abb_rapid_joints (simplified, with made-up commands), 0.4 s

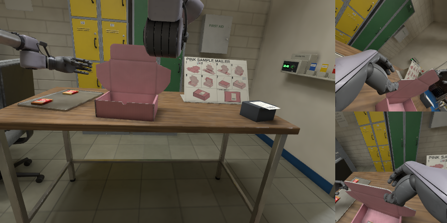R joints -5 0 131 37 -85 20, 419 -118 1120, -7 68 -73, 100 10 -1, 30, tips 15 25 124, 22 70 125, 5 69 125, -13 70 121, -33 70 109. L joints -16 29 93 124 -45 -18, 387 210 1005, 10 -99 -14, -100 -10 0, 30, tips 15 -24 124, 22 -69 125, 5 -70 125, -13 -70 122, -33 -71 109. Torso joints 650. Base. Camera -428 -295 1097, 94 11 -33, 14 -99 6
T_ROB_R: MoveAbsJ [-5.0,-0.5,131.0,36.7,-84.9,20.3], v10, fine, tool0;
T_ROB_R: g_MoveTo 29.9;
T_ROB_R: Set_thumb [15.3,24.6,124.1];
T_ROB_R: Set_index [22.5,69.6,125.4];
T_ROB_R: Set_middle [5.0,69.3,125.3];
T_ROB_R: Set_ring [-12.8,69.9,121.4];
T_ROB_R: Set_little [-32.9,70.1,109.2];
T_ROB_L: MoveAbsJ [-16.3,29.4,93.1,123.5,-45.5,-17.7], v10, fine, tool0;
T_ROB_L: g_MoveTo 29.8;
T_ROB_L: Set_thumb [15.2,-24.4,124.4];
T_ROB_L: Set_index [22.4,-68.8,125.4];
T_ROB_L: Set_middle [5.0,-69.5,125.4];
T_ROB_L: Set_ring [-12.8,-69.5,122.0];
T_ROB_L: Set_little [-33.0,-70.7,109.2];
Set_torso [649.8];
Set_base [0.0,0.0,0.0];

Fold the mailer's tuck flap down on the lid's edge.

T_ROB_R: MoveAbsJ [-6.5,-9.4,126.8,30.5,-83.3,12.3], v150, fine, tool0;
T_ROB_R: Set_thumb [15.2,24.7,124.1];
T_ROB_R: Set_index [22.6,69.5,125.5];
T_ROB_R: Set_middle [5.0,69.8,125.3];
T_ROB_R: Set_ring [-13.1,70.2,121.4];
T_ROB_R: Set_little [-33.3,69.8,109.2];
T_ROB_L: MoveAbsJ [-16.3,29.3,93.2,123.4,-45.5,-17.6], v10, fine, tool0;
T_ROB_L: g_MoveTo 29.5;
T_ROB_L: Set_thumb [15.1,-24.2,124.3];
T_ROB_L: Set_index [22.5,-68.5,125.3];
T_ROB_L: Set_middle [5.0,-69.4,125.4];
T_ROB_L: Set_ring [-13.2,-70.1,122.0];
T_ROB_L: Set_little [-32.8,-70.6,109.2];
Set_base [-0.1,0.2,0.0];
